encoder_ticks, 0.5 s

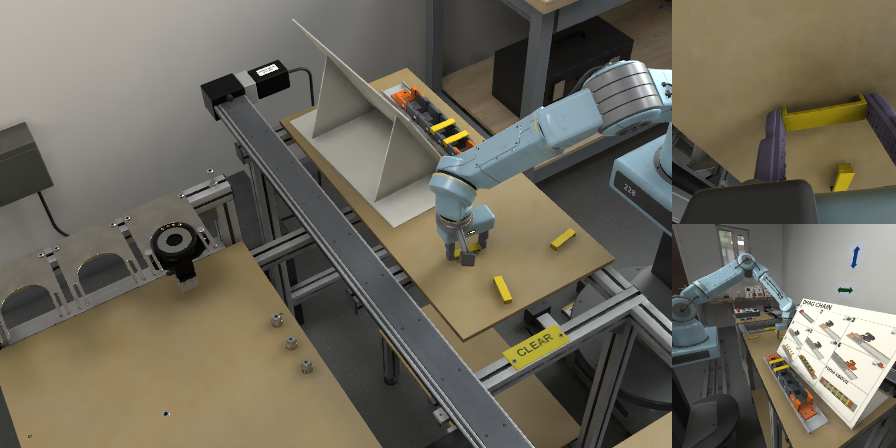R joints -15 56 -40 98 36 52 34, 589 -104 15, 0 0 -100, -99 14 0, 58. Torso joints 521. Base. Camera 1260 767 1272, -30 -62 -73, -86 50 -7
1882,2688,1595,3167,2457,2638,2440,58,521,0,0,2048

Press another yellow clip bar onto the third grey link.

1882,2688,1596,3171,2459,2635,2439,48,521,0,0,2048
